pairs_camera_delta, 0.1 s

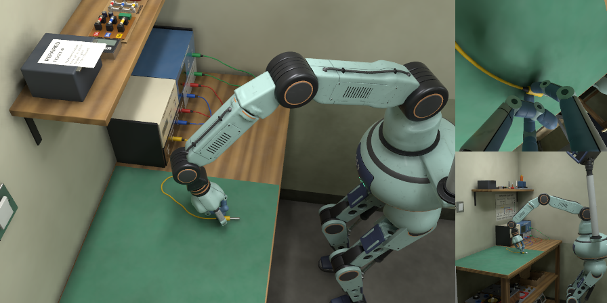R -18 192 1421, 36 62 70, 93 -23 -28, 18, tips 0 28 102, 11 2 143, -11 2 143. Base. Camera 1211, -2 -66 -75

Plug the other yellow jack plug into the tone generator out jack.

position x=-1 y=-15 z=-15 rotation rx=+0.3 ry=+0.6 rz=+0.8 grip=-15 thumb thumb_x=+0 thumb_y=+0 thumb_z=+0 index index_x=-18 index_y=-3 index_z=-9 middle middle_x=+17 middle_y=-4 middle_z=-9
